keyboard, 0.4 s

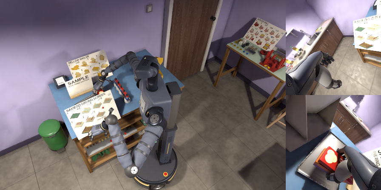R -432 1504 1394, 0 100 0, -71 0 -70, 53, tips 16 13 124, 21 80 125, 4 80 125, -13 80 121, -27 78 109. L -291 1195 726, 0 100 -1, 100 0 -3, 69, tips 15 -5 124, 21 -89 125, 4 -89 125, -13 -90 122, -27 -89 109. Base. Camera 2397, 0 74 67, 100 0 0

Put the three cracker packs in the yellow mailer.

R> d1 r89 s6 e1 x15
